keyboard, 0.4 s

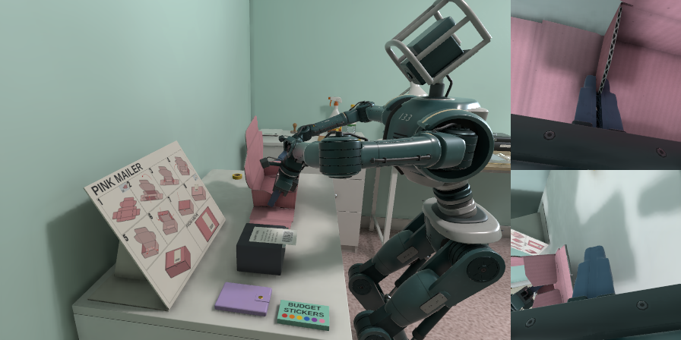R 98 413 1412, -65 51 -56, 11 79 60, 0. L 51 434 1008, -39 89 22, 18 -16 97, 3. Base. Camera 483, 0 30 95, 100 1 0

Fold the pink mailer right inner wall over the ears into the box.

R> a9 f20 s45 L> f2 k1 x2
